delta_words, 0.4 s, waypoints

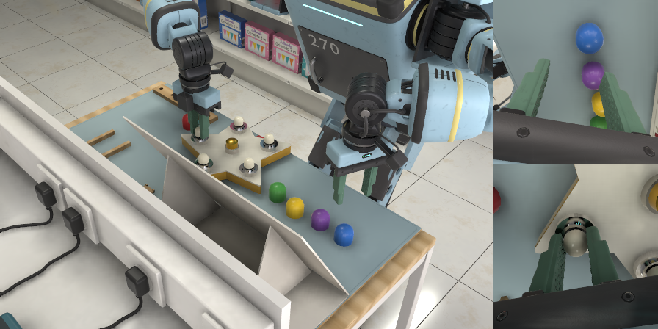R -120 742 1059, 1 100 -1, 74 -1 -67, 23. L 195 691 775, 0 100 0, -93 0 -38, 51. Base. Camera 809, -1 62 78, 100 1 0

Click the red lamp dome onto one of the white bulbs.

R right 0 ccw 7 close 5 L up 1 tipaway 0 B500500500
